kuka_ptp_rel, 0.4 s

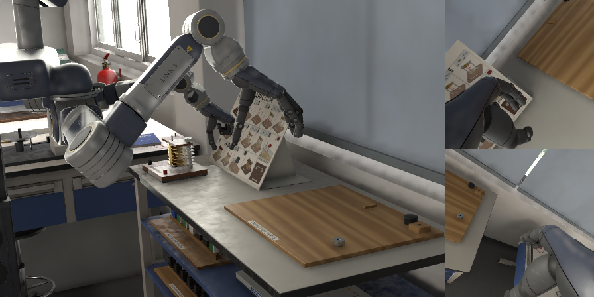R joints 90 91 -48 93 82 -96 14, 401 -491 359, 0 0 -100, 97 -26 0, 96, tips 15 -12 123, 21 106 124, 4 106 125, -13 107 122, -28 104 102. L joints 49 78 -79 84 68 -64 15, 598 218 159, -1 0 -100, -95 33 1, 36, tips 15 -21 124, 24 -72 125, 6 -72 125, -10 -41 66, -22 -39 59. Torso joints 617. Base. Camera -169 -1663 651, 37 90 -24, 92 -39 -5

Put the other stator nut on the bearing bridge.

R: PTP_REL {A1 0.04, A2 -0.04, A3 0.00, A4 0.05, A5 -0.01, A6 0.01, A7 0.00}
L: PTP_REL {A1 -12.40, A2 -0.19, A3 -1.85, A4 -2.16, A5 -4.82, A6 0.98, A7 7.77}
L: GRIP(36.0)
